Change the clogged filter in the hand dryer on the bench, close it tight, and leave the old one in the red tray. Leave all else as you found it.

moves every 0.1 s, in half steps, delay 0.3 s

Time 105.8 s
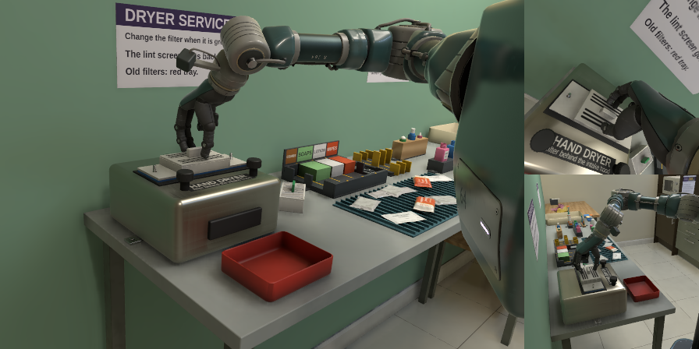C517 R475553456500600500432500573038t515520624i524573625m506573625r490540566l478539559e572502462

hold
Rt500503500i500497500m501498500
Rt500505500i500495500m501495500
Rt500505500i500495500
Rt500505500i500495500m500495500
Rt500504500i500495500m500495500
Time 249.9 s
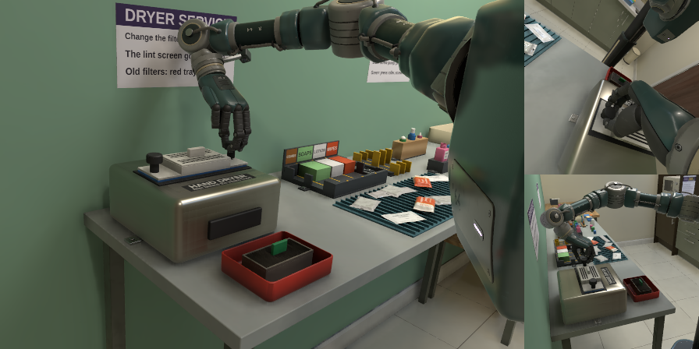C517 R490553471500600500541500409018t514530624i524564625m504562625r490543556l478542551e550494459

R504492498504624502500
R504490498504624504500
R502492498504620504500
R502490498502594506500i497483494
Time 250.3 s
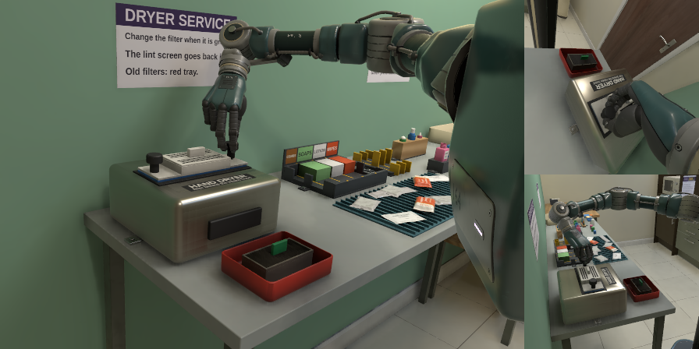C517 R490553471501600500459501409018t515529624i524564625m504562625r490543556l478542551e573503461

R502490496500550504500
R500490498500516502500
hold
hold
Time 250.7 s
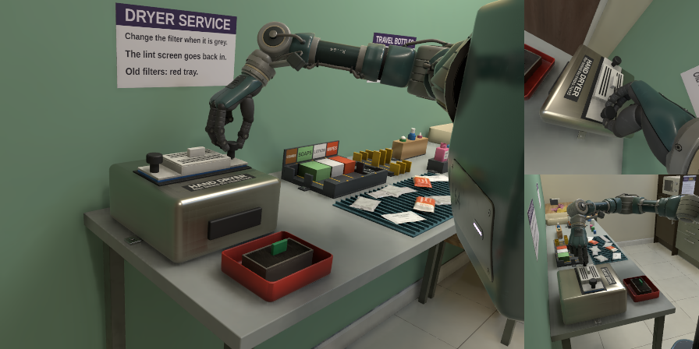C517 R491553471500600499409500459019t515529624i524564625m504562625r490543556l478542551e589512459

Rt502526490i498486495m501487494
R502492496502496500500t500509498i499495499m501495498
Rt500499500i500501500m500501500
Rt500499500i500501500m499501500
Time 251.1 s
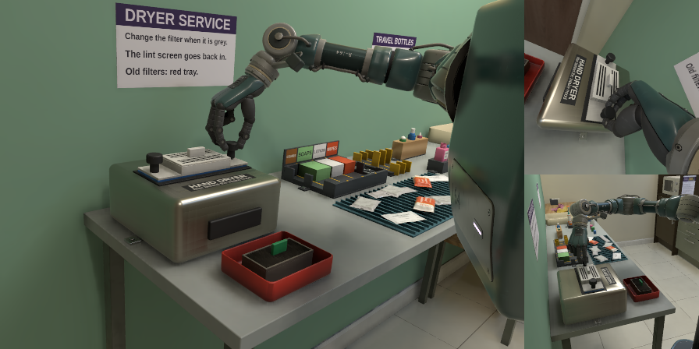C517 R491553471500600499408500460019t515529624i524564625m505562625r490543556l478542551e589512459

R502494498500500500500t500499500i500502500m499502500
R502496498500492500500t500499500i500502500m499502500
R502500496498454498500t500495500i500506500m500506500r500499501l500499501
R502502496498412498500t500493500i500507500m501508500r500500503
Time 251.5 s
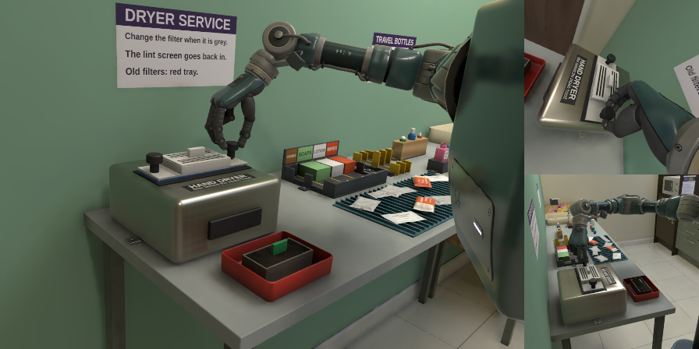C517 R491552471500600500409500459024t515527624i524566625m504564626r490543556l478542551e588512459

R500504496498386498500t500495500i500505500m502507500r500498506l501498505
R500502496498380498500i500501500r500499504l501499504e382440508
R502500496498378498500r500497504l501498504
R502496496498376498500r500498503l500499504
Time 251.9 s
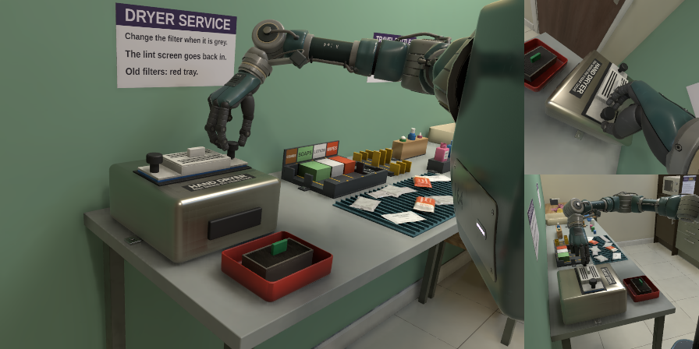C517 R491552471500600500440500420037t515521625i524573625m505572626r490542559l478540553e577506461

R504500496496376498500r500499503l500500504
R504500496498376498500
R506502498498376498500r500500502e424478479
R506500496500376498500r500500502e441468480
